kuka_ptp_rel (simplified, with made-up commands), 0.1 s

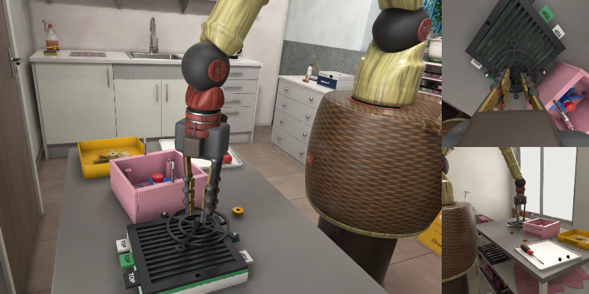R joints -32 28 39 83 0 30 -37, 519 306 82, 0 0 -100, 93 -37 0, 27. Torso joints 368. Camera 510 848 434, -4 -93 -37, -100 2 7

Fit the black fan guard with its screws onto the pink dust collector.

PTP_REL {A1 0.00, A2 0.65, A3 0.18, A4 -0.36, A5 0.01, A6 -0.47, A7 -0.01}
